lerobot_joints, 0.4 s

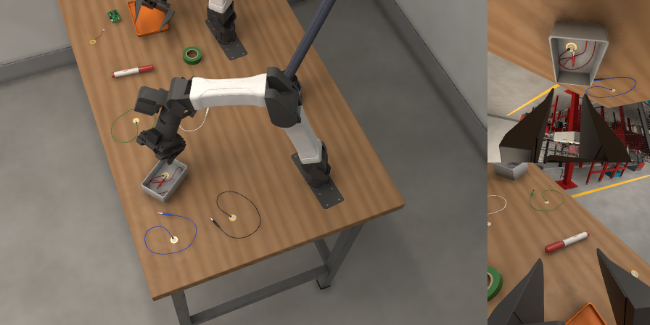R joints -55 1 136 53 28 54, 304 -360 114, 68 57 -46, 73 -58 36, 75. L joints 33 24 80 58 116 52, 446 101 109, 48 20 -85, -39 92 0, 40. Camera 637 852 1434, -25 -42 -87, -89 46 3
{"right_j1.pos": -55.4, "right_j2.pos": 0.9, "right_j3.pos": 136.3, "right_j4.pos": 53.0, "right_j5.pos": 27.9, "right_j6.pos": 54.3, "right_grip.pos": 100, "left_j1.pos": 32.9, "left_j2.pos": 24.0, "left_j3.pos": 79.5, "left_j4.pos": 57.6, "left_j5.pos": 115.6, "left_j6.pos": 51.8, "left_grip.pos": 53}

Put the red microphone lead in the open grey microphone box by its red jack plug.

{"right_j1.pos": -55.4, "right_j2.pos": 0.9, "right_j3.pos": 136.3, "right_j4.pos": 53.0, "right_j5.pos": 27.9, "right_j6.pos": 54.3, "right_grip.pos": 100, "left_j1.pos": 35.9, "left_j2.pos": 21.4, "left_j3.pos": 79.5, "left_j4.pos": 60.7, "left_j5.pos": 120.4, "left_j6.pos": 54.6, "left_grip.pos": 53}
